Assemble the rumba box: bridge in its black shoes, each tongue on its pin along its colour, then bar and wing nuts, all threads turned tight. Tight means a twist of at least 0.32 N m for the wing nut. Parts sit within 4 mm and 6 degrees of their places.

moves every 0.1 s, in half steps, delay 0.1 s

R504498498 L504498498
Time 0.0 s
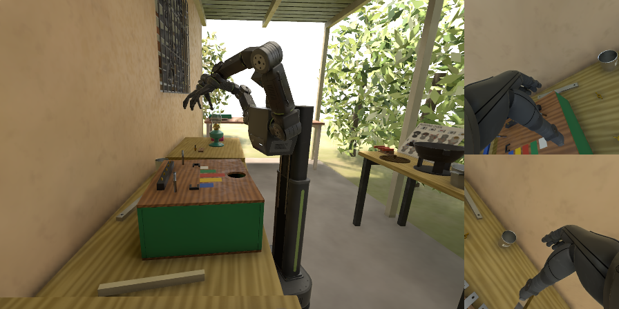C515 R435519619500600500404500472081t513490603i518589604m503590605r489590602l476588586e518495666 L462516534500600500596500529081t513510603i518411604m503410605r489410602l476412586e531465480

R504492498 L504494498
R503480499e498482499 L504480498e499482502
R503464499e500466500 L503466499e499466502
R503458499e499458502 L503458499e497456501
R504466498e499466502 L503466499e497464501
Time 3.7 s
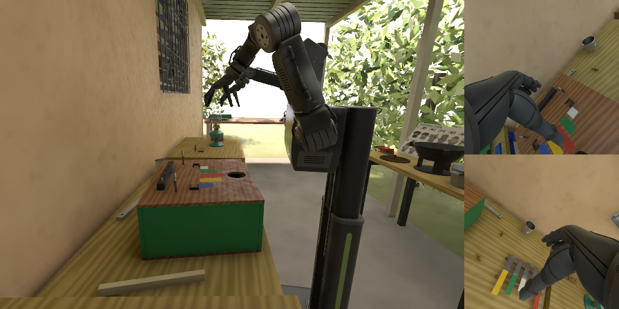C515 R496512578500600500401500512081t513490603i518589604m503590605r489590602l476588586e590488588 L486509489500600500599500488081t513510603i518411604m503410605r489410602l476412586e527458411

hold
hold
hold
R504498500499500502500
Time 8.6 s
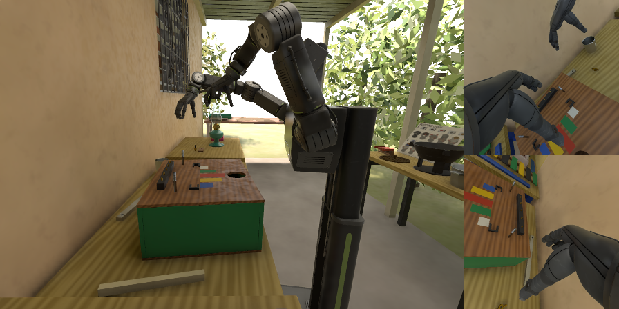C515 R445526532500600500453500412081t513490603i518589604m503590605r489590602l476588586e525494570 L485509489500600500599500488081t513511603i520411604m505410605r492467559l482467551e528458412

R503520499 L495500474500506500500t500492501i500511501m500508500l500500499
R503540499501500498500 L488500449500514500500t500488501i500514501m500512500
R502554497 L480502423500522500500t500488501i500512500m500512500r500500499
R502554497 L471510397500530500500i500511500m500512500
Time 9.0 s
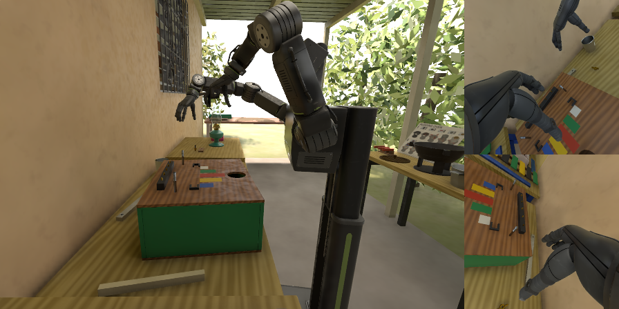C515 R445531533500600500453500412081t513490603i518589604m503590605r489590602l476588586e524496571 L484509483500600500598500481064t513500606i520426606m505422605r492466556l482467550e526460404

R502542497 L464520376500536500500t500496499i500505500m500512500e484558363
R502526497502500501500 L463534366500538500500t500497498i500504500m500505500e489574357
L464546365500540500500t500493499i500503500m500505500e495588360
R504504498 L466558369500538500500t500498500e499600367
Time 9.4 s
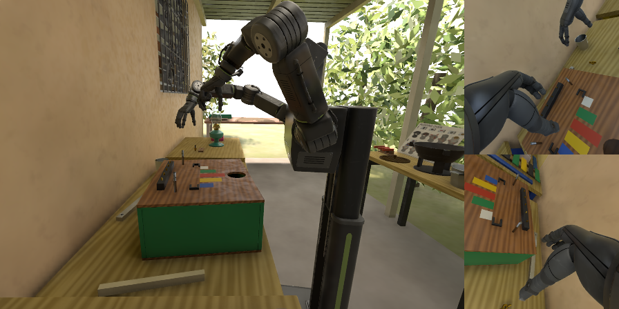C515 R444537532500600500453500412081t513490603i518589604m503590605r489590602l476588586e524498573 L477514462500600500592500461048t513493605i520432606m505432605r492466556l482467550e524471381

L466564373500538500500t501482498i500511498m500512497r500500498l500500498e505606378
L465572375499536502500t500496500i500501500m500501500r500500499l500500499e511612391
L465576379499536502500t500487498i500505499m500504499e518612404
L466580380499536502500t499504500i500495500m500495501r500500501l500500501e526610418
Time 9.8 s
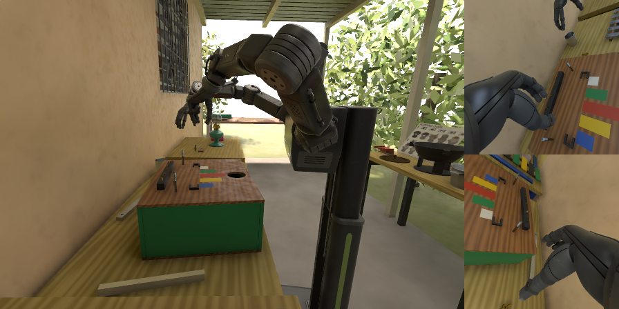C515 R445537532500600501453501412081t513490603i518589604m503590605r489590602l476588586e524498573 L471525442500600501582500443033t513483604i520438605m505438605r492466555l482467549e526489362

L468582381500536500500i500497500
L468582381498536499500m500496501
L468582381497536501500
L465580382497534501500
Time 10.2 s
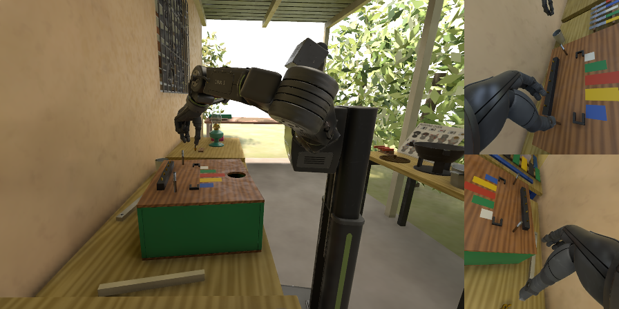C515 R445537532500600501453501412081t513490603i518589604m503590605r489590602l476588586e524498573 L466537425500600501571500429039t512486604i520435605m505435605r492466556l482467550e530502353

L465580382499534502500
L467582383499534502500
L467582383499536502500
L467582383499536502500
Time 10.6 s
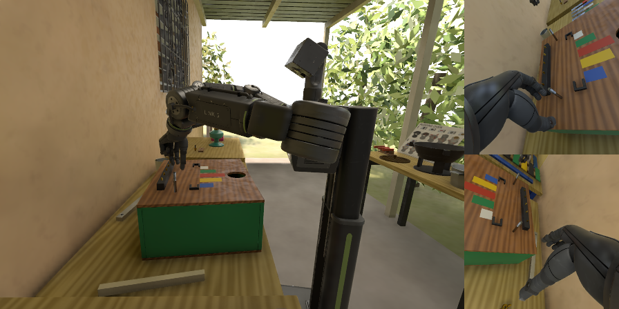C515 R445537532500600501453501412081t513490603i518589604m503590605r489590602l476588586e524498573 L459552403500600501553501416040t512487604i520435605m505434605r492466556l482467550e535516347

L468580381499536502500
L467580383499536502500
L468582386497536501500
L470594398497532501500
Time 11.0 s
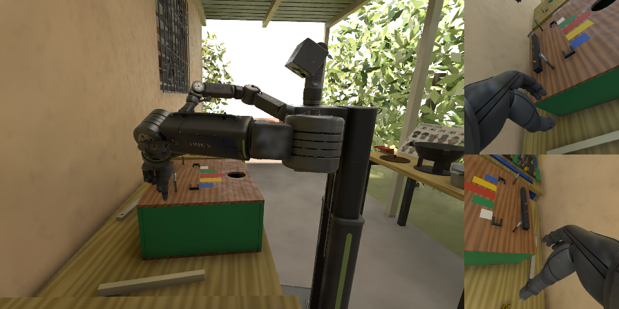C515 R445537532500600501453501412081t513490603i518589604m503590605r489590602l476588586e524498573 L454564386501600501538501407040t512487604i520435605m505434605r492466556l482467550e534519347

L474608417497528501500
L481618442498520503500
L487624467498514503500
L494628487
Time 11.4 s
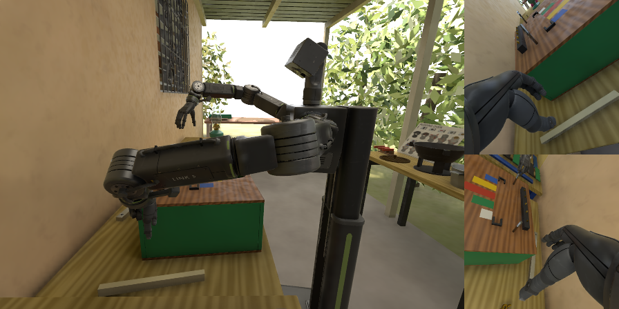C515 R444537532500600501453501412081t513490603i518589604m503590605r489590602l476588586e524498573 L450584372500600501523501403040t512487604i520435605m505434605r492466556l482467550e524523352

L497630501
L500626507
L500618512e467562525
L501594510
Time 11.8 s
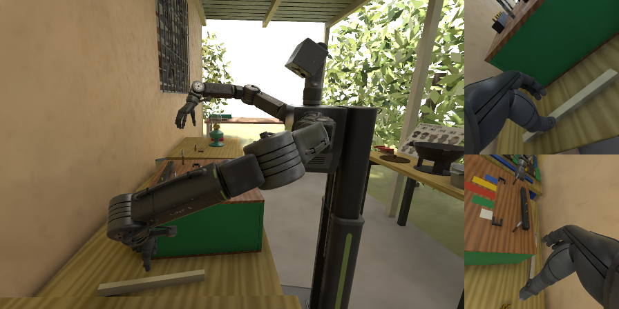C515 R444537532500600501453501412081t513490603i518589604m503590605r489590602l476588586e525498573 L449605372500600501521501402040t512487604i520435605m505434605r492466556l482467550e518531355

L502566508
L503536506
hold
hold
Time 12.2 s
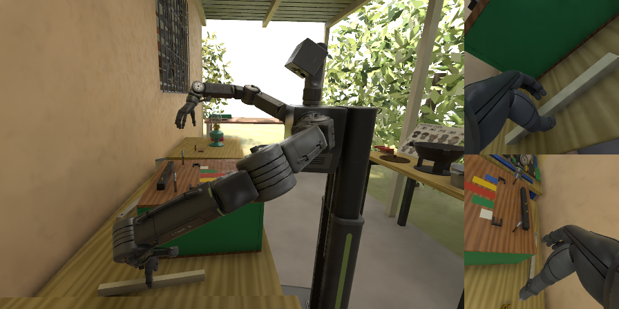C515 R444537532500600501453501412081t513490603i518589604m503590605r489590602l476588586e525498573 L449614373500600500521500402040t512487604i520435605m505434605r492466556l482467550e517536357

hold
L502498501
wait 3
R504498505 L503496502
L505496503
hold
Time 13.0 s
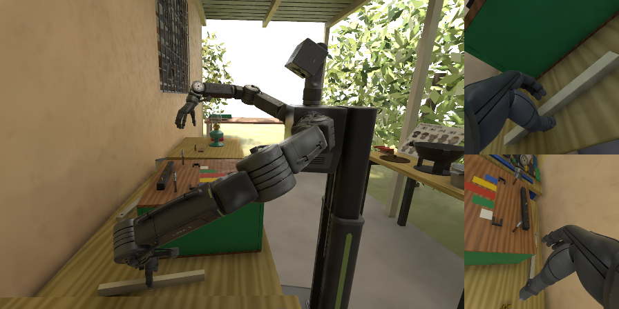C515 R445537532500600501453501412081t513490603i518589604m503590605r489590602l476588586e525498573 L449614373500600500522500402040t512487604i520435605m505434605r492466556l482467550e517536357

L503496502
hold
R502500501
hold
L502504504
L505512508498502499500
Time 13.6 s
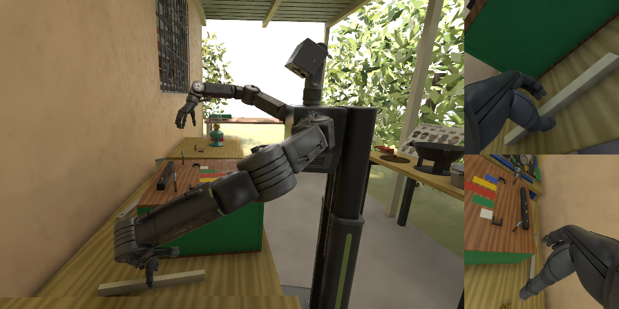C515 R444537532500600501453501412081t513490603i518589604m503590605r489590602l476588586e525498573 L449614373500600500522500402040t512487604i520435605m505434605r492466556l482467550e517536357

L506522510
L505528508
L504526505
L503518502
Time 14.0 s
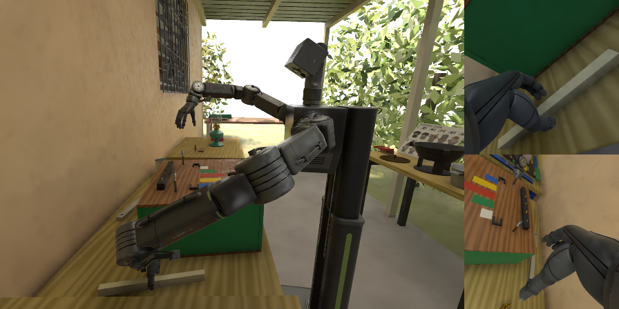C515 R444537532500600501453501412081t513490603i518589604m503590605r489590602l476588586e524498573 L449618375500600500521500402040t512487604i520435605m505434605r492466556l482467550e516538358

hold
hold
Lt500495500i500505500m500505500
hold
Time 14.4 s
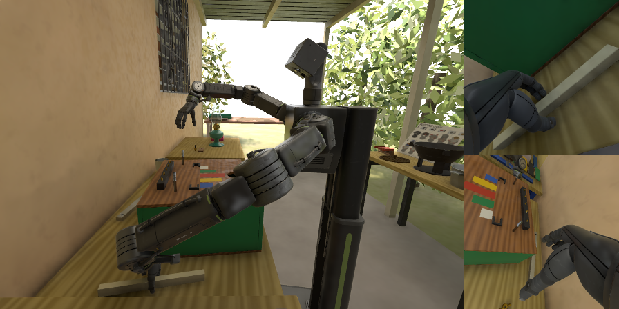C515 R444537532500600501453501412081t513490603i518589604m503590605r489590602l476588586e525498573 L450619375500600500521500402038t512486604i520436605m505435605r492466556l482467550e516539358

Lm500505500
Lt500496500i500504500m500505500
Li500504500m500505500
Lt500497500i500504500m500505500
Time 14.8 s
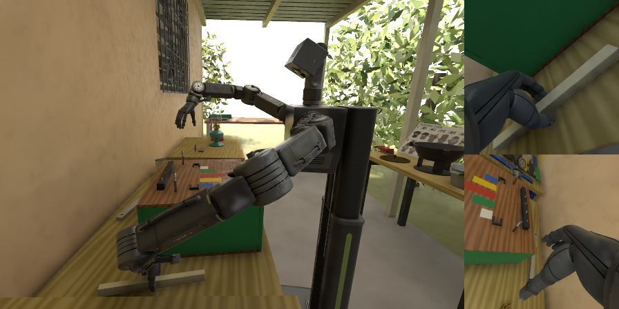C515 R444537532500600501453501412081t513490603i518589604m503590605r489590602l476588586e525498573 L449619375500600500521500402026t512481604i520442605m505442605r492466556l482467550e516539358

Lt500497500i500504500m500505500
Lt500497500i500504500m500505500
Lt500497500i500504500m500505500
Lt500496500i500504500m500505500
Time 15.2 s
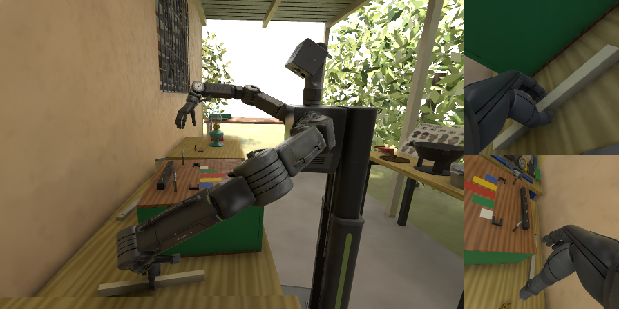C515 R444537532500600501453501412081t513490603i518589604m503590605r489590602l476588586e525498573 L450619375500600500521500402019t513478604i520446605m505447605r492466556l482467550e516539358

Li500504500m500506499
Lt500501500i500504500m500500499
Li500505500
Lt501493498i500501499m500504498
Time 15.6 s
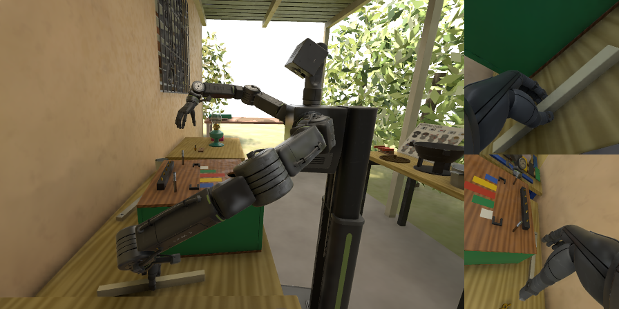C515 R444537532500600501453501412081t513490603i518589604m503590605r489590602l476588586e525498573 L450619375500600500521500402016t512479605i520450606m506449605r492466556l482467550e516539358

Lt502482495i499504498m499509497r500500498l500500498
Lt502475491i498508496m499512495l501500498
Lt502476491i498510496m499512495r500500497
Lt502477492l501499498
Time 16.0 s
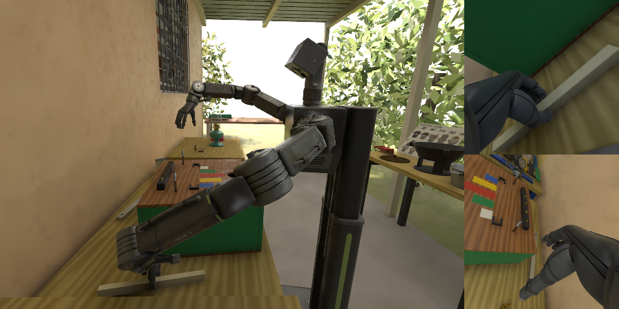C515 R444537532500600501453501412081t513490603i518589604m503590605r489590602l476588586e524498573 L450619375500600500521500402012t513475604i519450605m505451605r492466554l482467548e516539358

L502492501r500500498
L502484501m499512494r500500498l500500498
L502472501r500500498l500500498
L502460501
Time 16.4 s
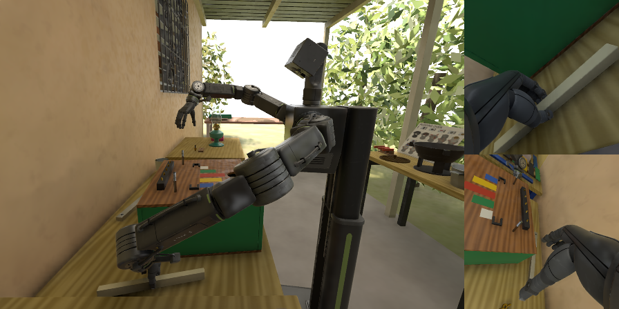C515 R444537532500600501453501412081t513490603i518589604m503590605r489590602l476588586e524498573 L449617375500600500521500402012t513475604i519450605m505451605r492466551l482467546e516538358

L502456501r500500498l500500498
L503458502
L503468502r500500498l500499498
hold
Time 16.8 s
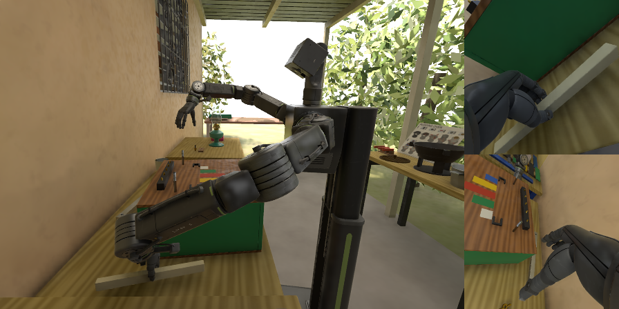C515 R444537532500600501453501412081t513490603i518589604m503590605r489590602l476588586e525498573 L449612375500600500521500402012t513475604i519450605m505451605r492466549l482467544e518536356

hold
L502496501m499513493r500499499l500499500
hold
hold
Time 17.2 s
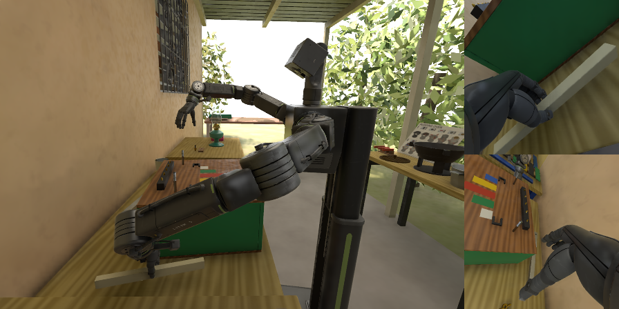C515 R444537532500600501453501412081t513490603i518589604m503590605r489590602l476588586e524498573 L449610375500600500521500402012t513475604i519450605m503451605r492465548l482465543e518535356

L503484499
L503466499t501477491m502512494r499499499
L503434495
L504404493
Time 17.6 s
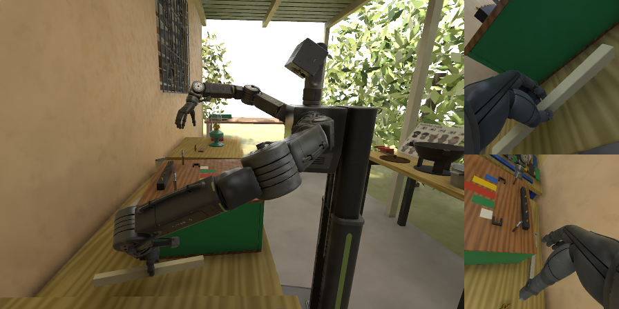C515 R444537532500600501453501412081t513490603i518589604m503590605r489590602l476588586e525498573 L449608374500600500521500402012t513475604i519450605m505451605r492465547l482465543e519534355

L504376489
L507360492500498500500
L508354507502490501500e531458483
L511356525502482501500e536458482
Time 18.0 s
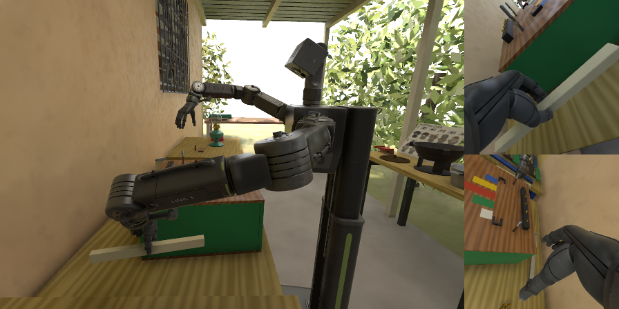C515 R444537532500600501453501412081t513490603i518589604m503590605r489590602l476588586e525498573 L450588373500600500521500402012t513476604i519451605m507451605r491465547l482465543e523529352

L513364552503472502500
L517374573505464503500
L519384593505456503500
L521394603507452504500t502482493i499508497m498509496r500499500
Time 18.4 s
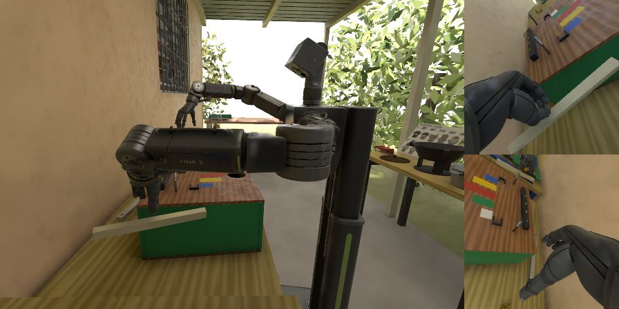C515 R444537532500600501453501412081t513490603i518589604m503590605r489590602l476588586e524498573 L452564383498600501540502408000t513463600i519456603m506458602r491465547l482465543e532522347

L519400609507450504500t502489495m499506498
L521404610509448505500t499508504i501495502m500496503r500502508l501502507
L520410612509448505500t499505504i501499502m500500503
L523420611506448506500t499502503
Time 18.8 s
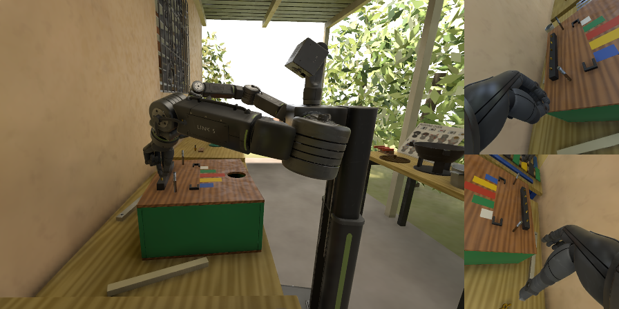C515 R444537532500600501453501412081t513490603i518589604m503590605r489590602l476588586e524498573 L454549400495600503564506423000t513467603i520453604m505457604r491466553l482467548e535520347

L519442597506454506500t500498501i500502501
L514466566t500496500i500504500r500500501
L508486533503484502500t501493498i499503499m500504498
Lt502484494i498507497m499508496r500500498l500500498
